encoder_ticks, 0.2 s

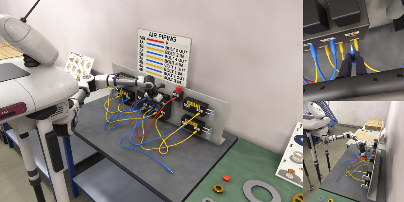R joints -40 99 88 94 -79 -77 -55, 867 -66 1002, 42 0 -91, -1 -100 0, 11. Torso joints 649. Base. Camera -150 -853 1705, 69 57 -46, 65 -76 4
1588,3176,3044,3114,1145,1168,1421,11,649,0,0,2048

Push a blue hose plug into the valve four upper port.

1589,3176,3044,3115,1145,1168,1421,0,649,0,0,2048
